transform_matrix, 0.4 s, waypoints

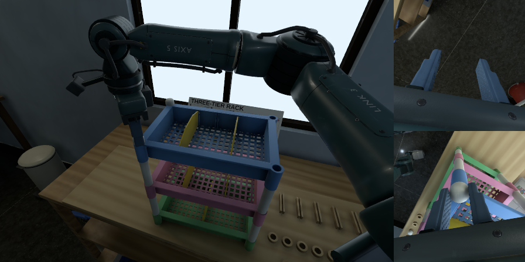R 478 -30 396, 1 1 -100, 100 8 1, 25. L 398 302 393, 1 0 -100, -94 35 -1, 50. Base. Head -22 37. Camera 107 -32 667, 75 -29 -60, -37 -93 0
right matrix: -0.083 0.996 0.011 0.478 0.997 0.083 0.006 -0.030 0.005 0.012 -1.000 0.396; gripper: 0.025
left matrix: -0.353 -0.935 0.012 0.398 -0.935 0.353 0.005 0.302 -0.009 -0.010 -1.000 0.393; gripper: 0.050
base: 0.000 0.000 0.000
head: -0.376 0.640

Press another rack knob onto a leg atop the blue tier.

right matrix: -0.083 0.997 -0.004 0.478 0.997 0.083 -0.007 -0.031 -0.006 -0.004 -1.000 0.394; gripper: 0.040
left matrix: -0.353 -0.936 0.009 0.401 -0.936 0.353 0.005 0.303 -0.008 -0.007 -1.000 0.392
